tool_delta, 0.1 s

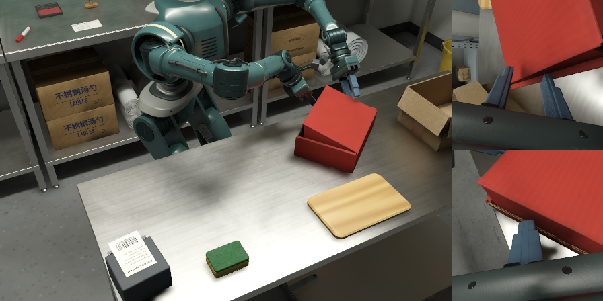R 289 897 1292, 60 79 13, 21 0 -98, 0. L 426 889 1315, 25 64 -73, -25 77 59, 39. Base. Camera 994, 0 65 76, 100 0 0

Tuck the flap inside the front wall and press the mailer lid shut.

R494504479499500501500 L498507505498500500501 B500500500
